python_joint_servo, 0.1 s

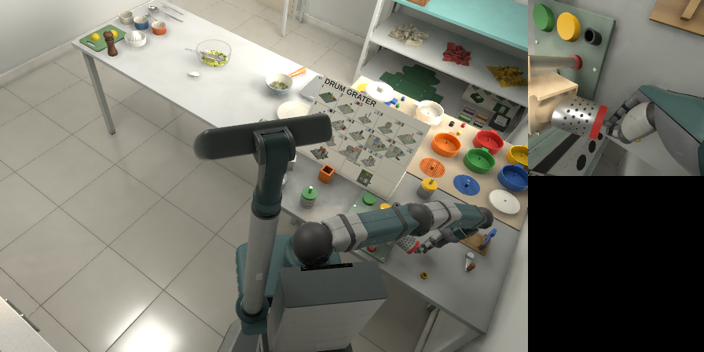R joints 78 89 29 106 -16, 163 -472 910, -36 92 -18, 25 -9 -97, 0, tips 12 37 124, 16 56 125, 7 45 63. Torso joints 734. Base. Camera -439 265 2150, 62 -13 -78, -12 -99 7
arm.servo_j([1.366, 1.548, 0.509, 1.849, -0.282])
arm.gripper.move(0.000)
arm.move_thumb(0.012, 0.037, 0.124)
arm.move_index(0.016, 0.056, 0.125)
arm.move_middle(0.007, 0.045, 0.063)
torso.move(0.734)
base.move(0.000, 0.000, 0.000)

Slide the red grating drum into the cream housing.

arm.servo_j([1.359, 1.545, 0.519, 1.854, -0.272])
arm.move_thumb(0.024, 0.067, 0.110)
arm.move_index(0.023, 0.026, 0.108)
